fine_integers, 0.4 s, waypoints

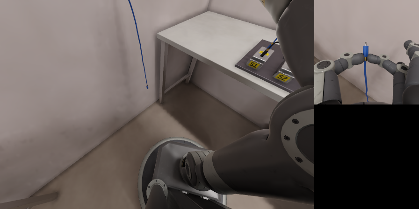R 445 391 1094, 7 96 -27, 100 -7 0, 5, tips 0 -17 159, 30 93 177, 0 11 162, -30 93 177. Base. Head 13 57. Camera 8 172 1144, 53 12 -84, 22 -98 0
44499,39125,109402,-14709,-13686,-11070,452,0,-1690,15884,3034,9303,17684,0,1092,16158,-3034,9261,17734,0,0,0,2196,9966

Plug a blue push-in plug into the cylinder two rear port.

44504,39135,109488,-14707,-13687,-11067,38,0,-687,15202,3034,9442,17624,0,-416,15245,-3034,9387,17682,-1,0,0,2193,9966
